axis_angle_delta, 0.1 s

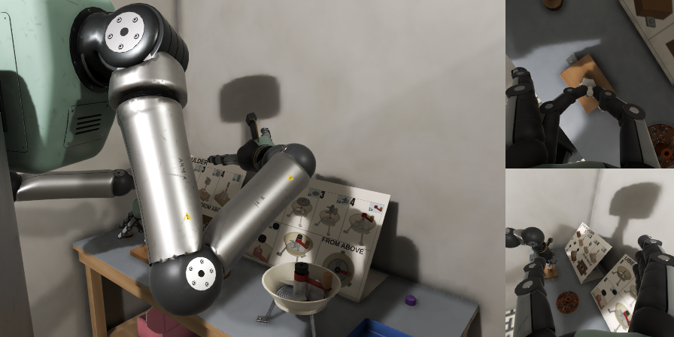R 433 -261 409, 76 64 -7, 64 -72 26, 126, tips 0 -75 145, 23 74 147, 0 74 147, -23 74 147. L 559 102 94, 36 24 -90, 49 -87 -4, 4, tips 0 12 145, 23 -88 141, 0 -10 147, -23 -90 139. Base. Camera -503 -610 621, 92 31 -25, 32 -95 0

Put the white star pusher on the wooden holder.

right position: 0.0 0.0 0.0; rotation: -0.61 -0.79 0.09 0.1
left position: 0.1 0.1 -0.3; rotation: 0.13 0.08 0.99 0.2; gripper: 0.0; thumb: 0.0 -0.5 -0.2; index: 0.0 -0.5 -0.4; middle: 0.0 0.8 -0.3; ring: 0.0 -0.4 -0.3
base: 0.0 0.0 0.0
